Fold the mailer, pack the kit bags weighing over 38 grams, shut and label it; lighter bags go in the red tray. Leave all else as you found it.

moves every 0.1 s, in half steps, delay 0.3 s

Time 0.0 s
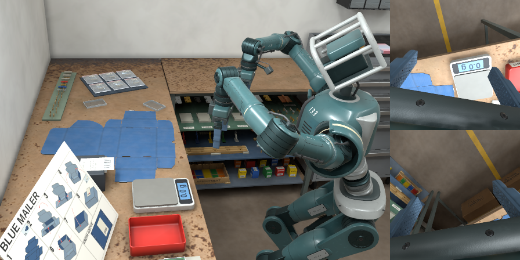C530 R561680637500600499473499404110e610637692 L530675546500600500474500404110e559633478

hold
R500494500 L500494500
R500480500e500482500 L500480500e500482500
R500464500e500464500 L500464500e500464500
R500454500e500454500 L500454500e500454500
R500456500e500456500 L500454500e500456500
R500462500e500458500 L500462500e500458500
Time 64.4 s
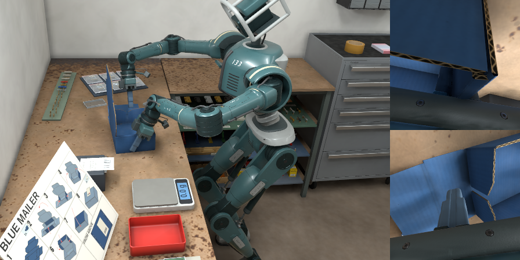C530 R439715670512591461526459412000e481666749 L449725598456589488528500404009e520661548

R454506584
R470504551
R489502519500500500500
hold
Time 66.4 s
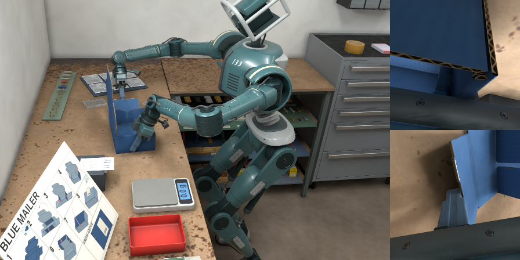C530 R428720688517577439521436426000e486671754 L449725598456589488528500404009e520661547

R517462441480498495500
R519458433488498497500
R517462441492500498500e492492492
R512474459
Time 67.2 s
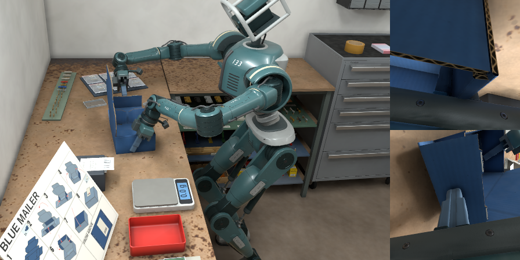C530 R433707669522558421516418445000e485675752 L449725597456589487528500404010e520661547

R494522510500500498540
R494522510500500500540
R494520510502500500540
R496518510502500500540
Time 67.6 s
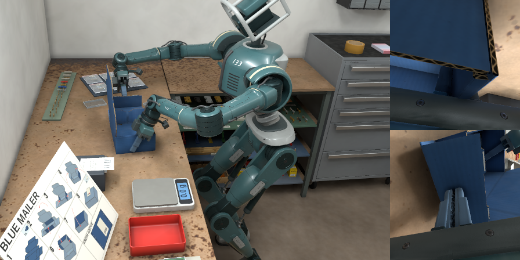C530 R433709670522557421516418445008e485675752 L449725597456589487528500404010e520661547

R496518508500500500540
R496516508500500500535
R496516506
R500512498498500498500
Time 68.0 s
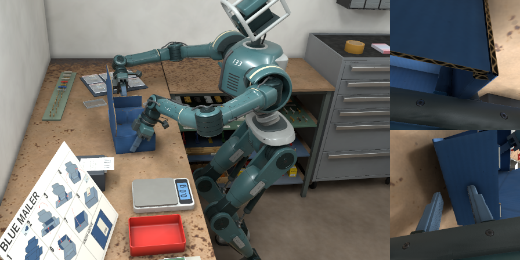C530 R432712673522557421516418445044e485676752 L449725597456589487528500404010e520661547

R501510488494500498500
R503510482488500497500
R503510482484500495500
R505506480482500495500
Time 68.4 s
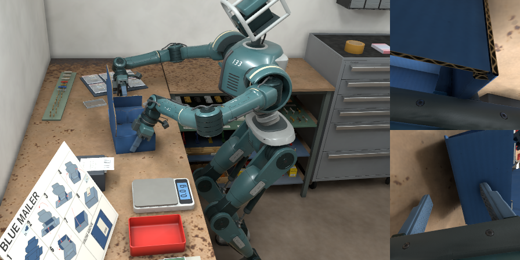C530 R432714674523556421516417446074e486678752 L449725597456589487528500404009e520661547

R507504476482500495500
R505502482488500495500
hold
hold
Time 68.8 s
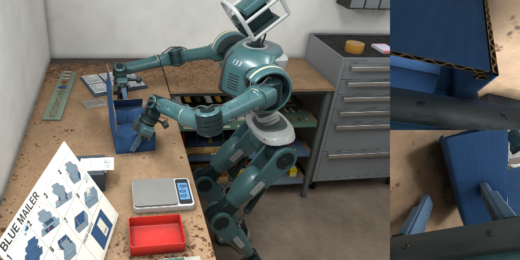C530 R433715670524544414513410457074e486682750 L449725597456589487528500404009e520661547

hold
R500498498506500502471
R500494494510500504500
R503484486516500505500
R505478478524500507500
